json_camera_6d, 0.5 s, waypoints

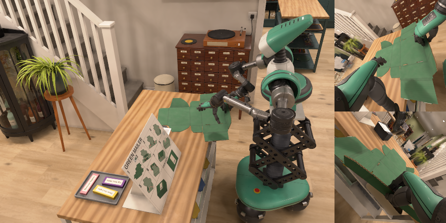R 390 -3 1836, -3 75 66, -100 -4 -1, 0, tips 16 39 124, 21 51 126, 4 51 124, -12 50 122, -27 49 110. L 255 32 1625, 7 84 55, 44 47 -77, 96, tips 15 34 109, 21 -126 110, 4 -128 111, -13 -128 107, -30 -123 86. Base. Camera 1884, -6 -83 -55
{"right": {"position": [0.390, -0.003, 1.836], "rotation": [-0.019, 0.659, -0.752, -0.999, -0.038, -0.008], "gripper": 0.000, "thumb": [0.016, 0.039, 0.124], "index": [0.021, 0.051, 0.126], "middle": [0.004, 0.051, 0.124], "ring": [-0.012, 0.050, 0.122], "little": [-0.027, 0.049, 0.110]}, "left": {"position": [0.255, 0.032, 1.625], "rotation": [0.896, -0.290, 0.336, 0.439, 0.467, -0.767], "gripper": 0.096, "thumb": [0.015, 0.034, 0.109], "index": [0.021, -0.126, 0.110], "middle": [0.004, -0.128, 0.111], "ring": [-0.013, -0.128, 0.107], "little": [-0.030, -0.123, 0.086]}, "base": [0.000, 0.000, 0.000]}

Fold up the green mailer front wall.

{"right": {"position": [0.366, -0.006, 1.845], "rotation": [-0.167, 0.659, -0.734, -0.986, -0.121, 0.116], "gripper": 0.000, "thumb": [0.020, 0.072, 0.106], "index": [0.019, 0.031, 0.116], "middle": [0.005, 0.045, 0.120], "ring": [-0.012, 0.045, 0.120], "little": [-0.027, 0.050, 0.110]}, "left": {"position": [0.254, 0.032, 1.625], "rotation": [0.901, -0.286, 0.327, 0.429, 0.468, -0.773], "gripper": 0.096, "thumb": [0.015, 0.034, 0.109], "index": [0.021, -0.127, 0.110], "middle": [0.004, -0.128, 0.111], "ring": [-0.013, -0.128, 0.107], "little": [-0.030, -0.123, 0.086]}, "base": [0.000, 0.000, 0.000]}
